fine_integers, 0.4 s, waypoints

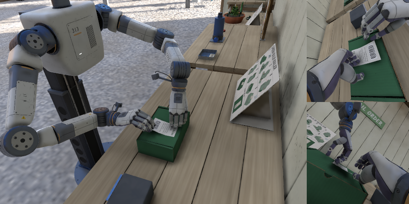R 482 -134 116, 83 7 -56, 55 5 83, 20, tips 14 29 124, 21 65 126, 4 64 125, -13 65 122, -28 67 109. L 547 -35 99, -15 15 -98, -32 93 19, 36, tips 15 -22 124, 20 -74 125, 4 -72 125, -13 -73 121, -28 -74 109. Base. Camera 793 -682 688, -38 72 -58, 91 41 -7
48227,-13430,11640,15691,17079,9096,1977,1378,2949,12400,2086,6459,12590,420,6392,12499,-1252,6454,12152,-2784,6722,10939,54662,-3489,9921,5104,-29677,-2646,3551,1530,-2232,12403,2047,-7408,12529,372,-7157,12452,-1259,-7253,12145,-2757,-7445,10886,0,0,0

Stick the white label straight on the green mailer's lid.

49853,-15557,9593,15529,17846,9035,1956,1414,2944,12418,2089,6466,12589,425,6350,12575,-1252,6473,12158,-2779,6718,10941,54654,-3495,9223,5101,-29578,-2846,3898,1543,-2221,12405,2051,-7284,12519,326,-7887,12678,-1266,-7231,12172,-2761,-7428,10886,0,-10,1
